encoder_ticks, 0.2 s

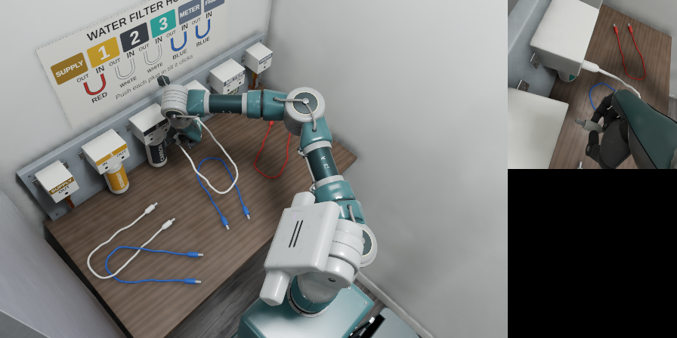R joints 104 33 -107 78 -87 87 -28, 643 -147 959, 26 42 -87, -21 -85 -48, 2, tips 13 34 106, 18 58 108, 6 45 62, -10 43 56, -22 42 51. Torso joints 641. Base. Camera 29 258 1916, 34 -45 -83, -71 -70 9
3233,2423,831,2933,1056,3040,1724,2,13,34,106,18,58,108,6,45,62,-10,43,56,-22,42,51,641,0,0,2048

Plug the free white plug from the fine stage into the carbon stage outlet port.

3230,2428,829,2940,1043,3027,1688,0,16,42,102,20,48,103,6,45,62,-10,43,56,-21,41,51,641,0,0,2048
